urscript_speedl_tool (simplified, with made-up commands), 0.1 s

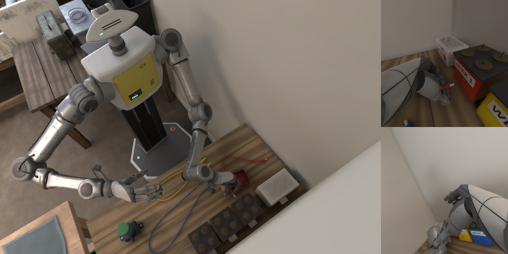R -222 841 264, 82 28 50, 57 -40 -72, 104, tips 9 -10 133, 25 112 135, 7 113 135, -11 113 131. L 108 1142 278, 23 87 -43, -88 0 -47, 1, tips 18 -38 122, 19 -63 123, 7 -49 68, -11 -47 60. Base. Camera 2023, -7 86 50, 100 9 0

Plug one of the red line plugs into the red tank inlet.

right: speedl(in_tool([0.000, 0.000, 0.000, 0.00, 0.00, 0.00]), a=5)
right: rq_move(0)
right: set_thumb([0.000, 0.000, 0.000])
right: set_index([0.000, 0.000, 0.000])
right: set_middle([0.000, 0.000, 0.000])
right: set_ring([0.000, 0.000, 0.000])
left: speedl(in_tool([0.000, 0.000, 0.000, 0.00, 0.00, 0.00]), a=5)
left: rq_move(254)
left: set_thumb([0.005, -0.010, -0.005])
left: set_index([0.000, 0.000, 0.000])
left: set_middle([0.000, 0.000, 0.000])
left: set_ring([0.000, 0.000, 0.000])
set_base([0.000, 0.000, 0.00])
